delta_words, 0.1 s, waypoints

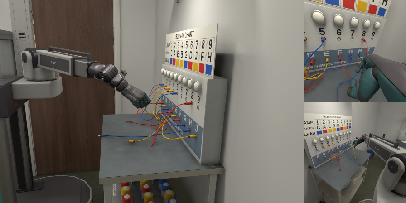R -44 284 1069, 24 87 43, 88 -2 -47, 7, tips 18 29 104, 18 67 105, 6 36 87, -8 31 78, -18 32 70. Base. Camera 469, 1 23 97, 100 -2 0

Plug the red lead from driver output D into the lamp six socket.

R left 13 down 13 away 29 ccw 10 tipleft 1 close 1t500500500i500500500m500500500r500500500l500501499 B500500500
